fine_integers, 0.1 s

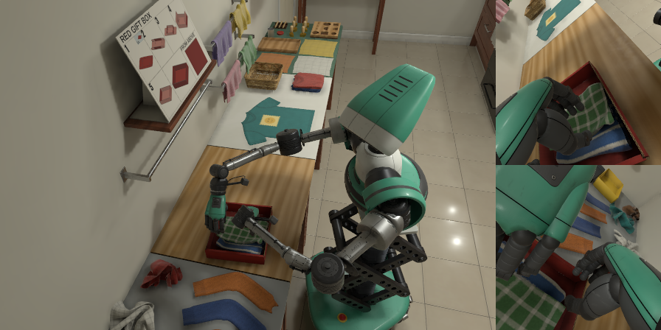R 608 59 130, 0 -1 -100, 17 99 -1, 33, tips 15 23 124, 21 71 125, 4 71 126, -13 71 121, -28 73 109. L 486 81 132, 1 0 -100, 15 99 0, 33, tips 15 -23 124, 21 -70 126, 4 -71 125, -13 -71 122, -27 -73 109. Base. Camera 446 975 1303, 4 -73 -68, -100 0 -6
60838,5937,12967,-2628,-31277,182,3341,1502,2262,12417,2094,7095,12527,408,7111,12558,-1291,7121,12126,-2797,7304,10904,48614,8070,13179,2365,31254,11,3275,1471,-2285,12442,2072,-7035,12555,391,-7085,12515,-1256,-7107,12185,-2707,-7298,10896,0,0,0

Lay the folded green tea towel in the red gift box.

60796,5681,13523,-2634,-31255,184,3331,1482,2204,12405,2108,7183,12501,389,7150,12474,-1295,7127,12123,-2792,7231,10967,48540,7819,13693,2369,31263,9,3339,1475,-2234,12477,2070,-7055,12558,393,-7110,12593,-1253,-7114,12182,-2713,-7314,10897,7,22,4
